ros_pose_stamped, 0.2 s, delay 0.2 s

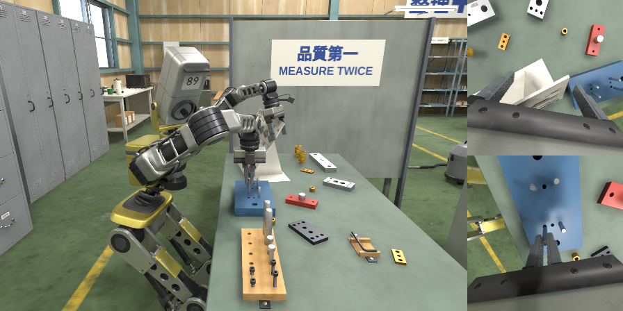R 338 -30 101, 0 0 -100, 98 22 0, 8. L 415 253 210, 28 -9 -95, -30 -96 1, 110. Base. Camera 514 -1013 509, -22 93 -30, 97 23 0
right_pose: {position: {x: 0.3380, y: -0.0302, z: 0.1010}, orientation: {x: 0.626, y: 0.780, z: 0.001, w: 0.000}}
right_gripper: {position: 0.0084}
left_pose: {position: {x: 0.4151, y: 0.2532, z: 0.2095}, orientation: {x: 0.977, y: -0.148, z: 0.149, w: 0.025}}
left_gripper: {position: 0.1100}
base: {forward: 0.0000, left: 0.0000, turn_left: 0.000}

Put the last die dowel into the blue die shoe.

right_pose: {position: {x: 0.3380, y: -0.0301, z: 0.0936}, orientation: {x: 0.626, y: 0.780, z: -0.003, w: 0.001}}
right_gripper: {position: 0.0004}
left_pose: {position: {x: 0.4152, y: 0.2532, z: 0.2092}, orientation: {x: 0.977, y: -0.148, z: 0.149, w: 0.025}}
base: {forward: -0.0003, left: 0.0000, turn_left: 0.000}
